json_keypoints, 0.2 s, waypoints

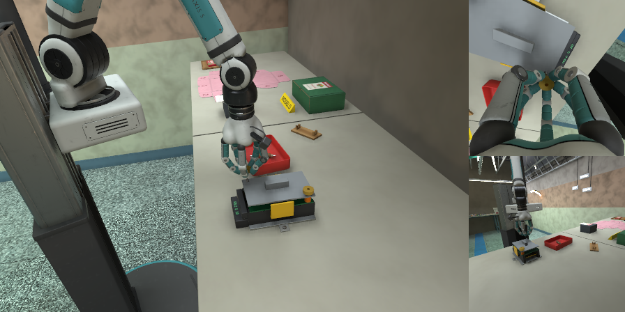R 357 -252 118, -1 0 -100, -60 80 0, 20, tips 0 -19 146, 18 -6 146, 11 14 145, -10 14 146, -18 -6 146. Base. Camera 63 -825 555, 36 77 -52, 88 -47 -9
{"arm": {"points": [358.0, -251.9, 238.5, 369.1, -267.8, 118.4, 345.4, -235.8, 118.5], "thumb": [0.0, -18.9, 145.6], "index": [18.0, -5.7, 146.1], "middle": [10.7, 14.1, 145.4], "ring": [-10.4, 13.7, 145.7], "little": [-17.7, -5.8, 145.7]}, "base": [0.0, 0.0, 0.000]}

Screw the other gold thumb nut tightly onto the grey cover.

{"arm": {"points": [359.1, -250.9, 224.8, 367.0, -260.9, 104.8, 351.8, -240.8, 104.8], "thumb": [0.0, -10.1, 141.3], "index": [3.0, -3.5, 138.1], "middle": [3.1, 4.3, 138.9], "ring": [-2.0, 2.6, 138.5], "little": [-4.2, -3.1, 138.6]}, "base": [-0.2, 0.0, -0.001]}
